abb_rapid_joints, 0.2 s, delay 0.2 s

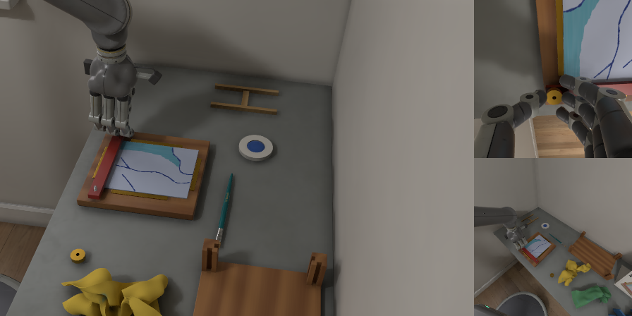R joints -48 28 -40 106 5 63 101, 560 135 64, 0 0 -100, -50 -86 0, 23, tips 0 -22 176, 30 19 178, 0 24 179, -30 17 177. Torso joints 631. Base. Camera 474 -864 905, 26 67 -69, 95 -30 6
MoveAbsJ [-47.6,28.2,-40.4,106.1,5.0,63.0,100.6], vmax, fine, tool0;
g_MoveTo 22.8;
Set_thumb [0.0,-21.9,176.3];
Set_index [30.3,18.9,178.1];
Set_middle [0.0,24.2,178.5];
Set_ring [-30.3,16.8,177.3];
Set_torso [630.6];
Set_base [0.0,0.0,0.0];

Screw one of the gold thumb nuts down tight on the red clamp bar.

MoveAbsJ [-57.9,34.4,-55.6,106.0,14.9,67.8,143.0], vmax, fine, tool0;
g_MoveTo 8.1;
Set_thumb [0.0,-19.1,174.6];
Set_index [30.3,19.1,178.2];
Set_middle [0.0,20.3,177.5];
Set_ring [-30.3,17.3,177.3];
